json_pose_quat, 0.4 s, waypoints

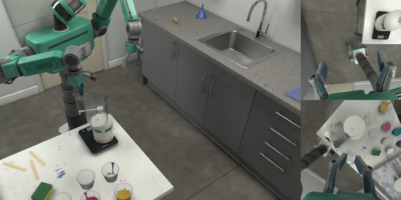R 552 -282 1203, -1 1 -100, 40 -92 -1, 23. L 454 164 1138, 0 -11 -99, 1 -99 11, 116. Base. Camera 1500 -859 2040, -51 58 -63, 75 66 1
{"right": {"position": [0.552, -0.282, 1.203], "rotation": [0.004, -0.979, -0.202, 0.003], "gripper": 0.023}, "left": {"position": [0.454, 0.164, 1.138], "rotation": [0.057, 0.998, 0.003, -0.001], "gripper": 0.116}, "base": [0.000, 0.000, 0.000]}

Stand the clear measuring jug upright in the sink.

{"right": {"position": [0.551, -0.271, 1.207], "rotation": [-0.001, -0.979, -0.203, 0.001], "gripper": 0.000}, "left": {"position": [0.453, 0.175, 1.137], "rotation": [0.062, 0.998, 0.003, -0.001]}, "base": [-0.010, 0.095, 0.212]}
